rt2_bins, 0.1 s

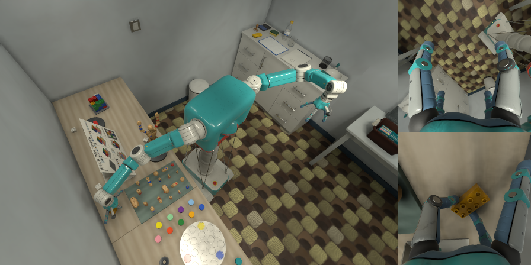R -104 -792 19, 0 0 -100, -89 -45 0, 32, tips 0 -23 123, 96 0 108, 0 22 123, -96 0 108. L 430 352 438, 0 0 -100, -1 -100 0, 126, tips 0 73 123, 73 0 123, 0 -73 123, -73 0 123. Base. Camera 397 -690 1321, -33 43 -84, 72 69 7

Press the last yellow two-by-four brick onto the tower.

0 128 128 128 128 128 128 207 128 129 128 128 128 128 128 127 128 128 128 128 128 128 128 128 128 128 0 128 128 128 128 128 128 128 128 128 128 128 128 128 128 128
